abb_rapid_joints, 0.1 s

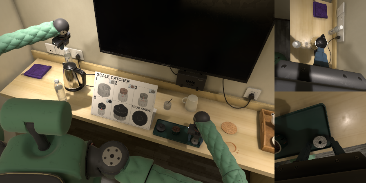R joints 106 114 -115 124 -101 85 -148, 391 -690 24, -1 -1 -100, -34 -94 1, 60. L joints 111 36 -92 101 82 -102 123, 814 148 399, 36 28 -89, 85 -50 18, 0. Torso joints 553. Base. Camera -382 -350 1205, 71 1 -70, 2 -100 0
T_ROB_R: MoveAbsJ [105.8,113.9,-114.8,123.7,-101.5,85.2,-148.3], vmax, fine, tool0;
T_ROB_R: g_MoveTo 59.6;
T_ROB_L: MoveAbsJ [111.1,36.0,-92.0,101.1,81.7,-102.4,123.4], vmax, fine, tool0;
T_ROB_L: g_MoveTo 0.0;
Set_torso [552.7];
Set_base [0.0,0.0,0.0];

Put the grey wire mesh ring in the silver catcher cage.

T_ROB_R: MoveAbsJ [105.9,114.1,-114.8,123.7,-101.4,84.8,-148.4], vmax, fine, tool0;
T_ROB_R: g_MoveTo 36.6;
T_ROB_L: g_MoveTo 0.2;
